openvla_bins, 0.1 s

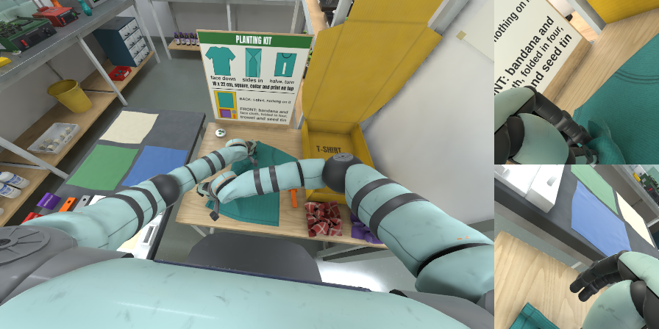R -142 125 636, 0 54 84, -86 -44 28, 50, tips 12 8 104, 17 70 105, 3 71 105. L 24 -54 821, 7 43 90, -42 83 -36, 0, tips 13 -30 105, 17 -42 105, 3 -40 105. Base. Head 7 55. Camera 1489, 0 -55 -84

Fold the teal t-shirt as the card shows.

126 126 129 128 124 121 160 128 128 128 128 128 128 128 128 128 129 130 132 129 130 131 0 128 128 128 128 128 128 128 128 128 128 128 128 128 128
